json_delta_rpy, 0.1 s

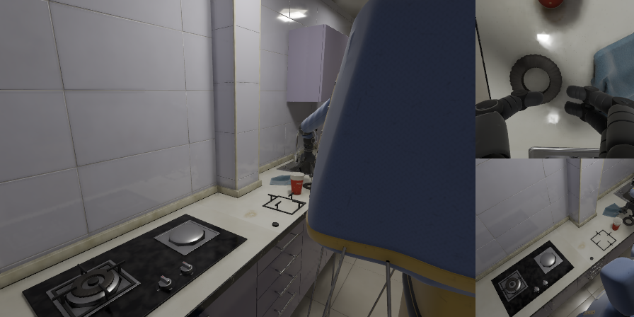R 411 -1123 59, 0 0 -100, 97 -23 0, 35, tips 0 -30 159, 15 28 160, -15 28 160. Base. Camera 72 657 637, 43 -87 -25, -90 -44 -1

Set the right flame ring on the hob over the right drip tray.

{"arm": {"position": {"x": 0.0, "y": 2.1, "z": -12.9}}}
